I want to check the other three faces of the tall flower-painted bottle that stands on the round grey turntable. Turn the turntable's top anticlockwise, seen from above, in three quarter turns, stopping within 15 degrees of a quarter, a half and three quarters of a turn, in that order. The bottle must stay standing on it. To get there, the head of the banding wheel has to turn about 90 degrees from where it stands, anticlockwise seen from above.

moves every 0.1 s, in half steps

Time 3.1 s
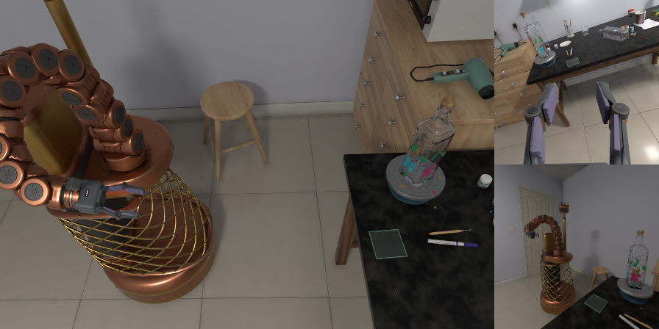C551 R420691379598518492488524404049e344643428

R597524546495498507500
R597524546497498508478
R597524546497498508500
R599524548497498508476
R599524546497500508500
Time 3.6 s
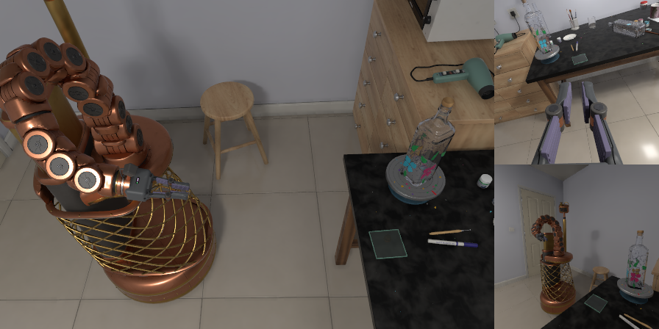C551 R448699392597523494489520403009e356645429

R597522546495500505500e536522490
R597524546495500505500e538530480
R597526546497500508500e536542472
R599524546497500508500e540546469
R597524546497500508500e558540470
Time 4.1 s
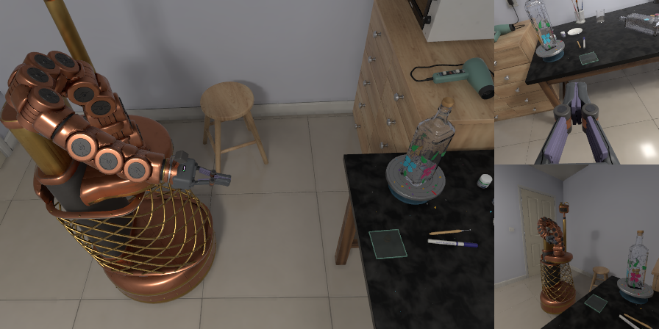C551 R474705404596528494490516402000e366654422

R594524545497498508500e575522481
R588524542497498506500e595494501
R588520540497500506500e620468523
R590522540495502505500e635460542
R596524544495500505500e637468551
